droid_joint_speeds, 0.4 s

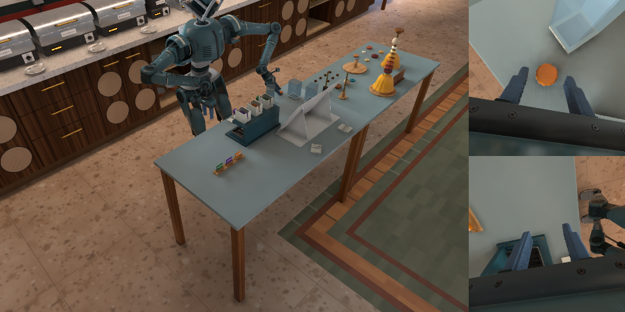R joints 94 69 -104 118 86 -80 -41, 389 -303 180, 1 0 -100, -100 1 -1, 48. L joints 70 67 -123 122 13 -74 129, 360 375 31, 46 41 -79, 66 -75 0, 56. Torso joints 442. Base. Camera 1736 -1385 1362, -55 52 -66, 70 71 -2

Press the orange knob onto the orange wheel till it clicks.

[0.00, 0.00, 0.00, 0.00, 0.00, 0.00, 0.00, 0.57, -0.04, -0.03, 0.01, -0.11, -0.01, 0.08, 0.01, 0.49, 0.000, 0.000, 0.000, 0.000]
